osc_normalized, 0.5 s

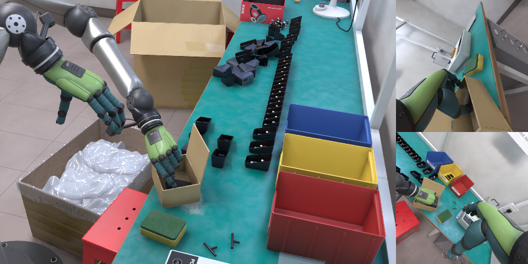R 582 -167 314, 0 0 -100, 99 17 0, 96, tips 15 -12 123, 21 106 124, 4 106 125, -13 107 122, -28 104 102. L 710 -13 57, 51 -9 -86, -31 91 -28, 28, tips 15 -16 124, 15 -74 126, 6 -45 63, -10 -42 56, -22 -42 51. Camera 912 -800 768, -14 81 -57, 98 20 4

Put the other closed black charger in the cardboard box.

[0.000, 0.000, 0.000, 0.000, 0.000, 0.000, -1.00, 0.000, 0.000, 0.000, 0.000, 0.000, 0.000, 0.000, 0.000, 0.000, 0.000, 0.000, 0.000, 0.000, 0.000, 0.000, -0.146, 0.067, 0.226, -0.036, 0.100, 0.203, 0.32, 0.000, 0.021, 0.001, 0.000, -0.040, 0.000, 0.000, 0.007, 0.057, 0.002, 0.015, 0.050, -0.003, 0.012, 0.036]
